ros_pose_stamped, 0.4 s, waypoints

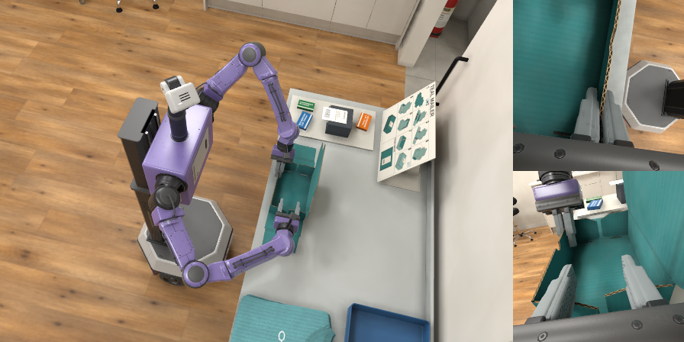R 520 -63 79, -4 97 -24, 100 4 0, 57. L 443 92 39, 0 -49 -87, -100 -2 1, 7. Base. Camera 480 -900 1630, -7 52 -85, 97 24 7
right_pose: {position: {x: 0.5197, y: -0.0627, z: 0.0789}, orientation: {x: -0.544, y: -0.569, z: -0.429, w: 0.443}}
right_gripper: {position: 0.0569}
left_pose: {position: {x: 0.4433, y: 0.0916, z: 0.0392}, orientation: {x: 0.691, y: -0.676, z: 0.180, w: 0.181}}
left_gripper: {position: 0.0072}
base: {forward: 0.0000, left: 0.0000, turn_left: 0.000}

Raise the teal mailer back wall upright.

right_pose: {position: {x: 0.5208, y: -0.0624, z: 0.0759}, orientation: {x: -0.547, y: -0.568, z: -0.425, w: 0.445}}
right_gripper: {position: 0.0568}
left_pose: {position: {x: 0.4455, y: 0.0924, z: 0.0395}, orientation: {x: 0.696, y: -0.670, z: 0.185, w: 0.180}}
left_gripper: {position: 0.0262}
